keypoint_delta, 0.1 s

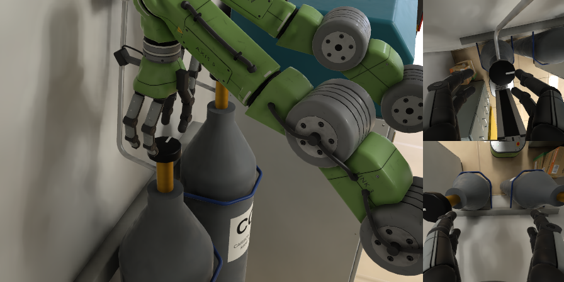R -20 513 997, 0 100 0, -33 0 -94, 126, tips 18 -74 147, 18 74 147, -18 74 147, -18 -74 147. L -73 495 762, -4 100 3, 52 0 86, 72, tips 20 45 147, 18 -43 147, -18 -42 147, -18 43 147. Camera 1794, 2 55 83, 100 -3 0

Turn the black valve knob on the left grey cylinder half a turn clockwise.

R500500500500500499500500499 L488488467505499523481498483t499511500i500487500m500487500r500513500
